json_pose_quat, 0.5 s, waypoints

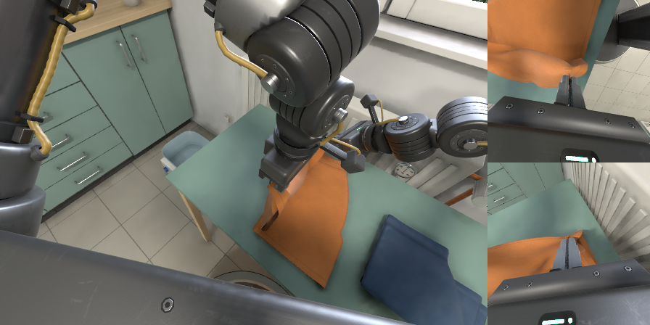R 567 -140 117, 51 55 -67, 73 -68 0, 3. L 342 -21 197, 0 1 -100, -87 50 0, 4. Base. Camera 122 14 562, 57 11 -81, 19 -98 0
{"right": {"position": [0.567, -0.140, 0.117], "rotation": [0.163, -0.836, -0.366, -0.375], "gripper": 0.003}, "left": {"position": [0.342, -0.021, 0.197], "rotation": [0.003, -0.500, 0.866, 0.003], "gripper": 0.004}, "base": [0.000, 0.000, 0.000]}

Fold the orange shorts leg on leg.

{"right": {"position": [0.550, -0.168, 0.095], "rotation": [0.180, -0.817, -0.357, -0.414], "gripper": 0.005}, "left": {"position": [0.319, -0.060, 0.165], "rotation": [0.002, -0.500, 0.866, 0.002]}}
